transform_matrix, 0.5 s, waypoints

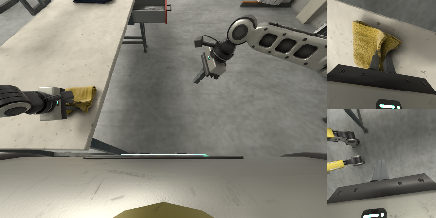R 437 -145 871, 1 34 -94, 100 -1 0, 0. L 340 380 822, 46 2 -89, -89 -6 -46, 14. Base. Head 0 62. Camera 104 0 1230, 47 0 -88, 0 -100 0
right matrix: 0.007 1.000 0.006 0.437 0.940 -0.009 0.341 -0.145 0.341 0.003 -0.940 0.871; gripper: 0.000
left matrix: 0.065 -0.887 0.457 0.340 -0.998 -0.062 0.022 0.380 0.009 -0.458 -0.889 0.822; gripper: 0.014
base: 0.000 0.000 0.000
head: -0.001 1.082

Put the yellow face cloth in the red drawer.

right matrix: 0.008 1.000 0.005 0.437 0.940 -0.009 0.340 -0.144 0.340 0.002 -0.940 0.871
left matrix: 0.066 -0.959 0.277 0.384 -0.998 -0.068 0.002 0.367 0.017 -0.276 -0.961 0.935; gripper: 0.008
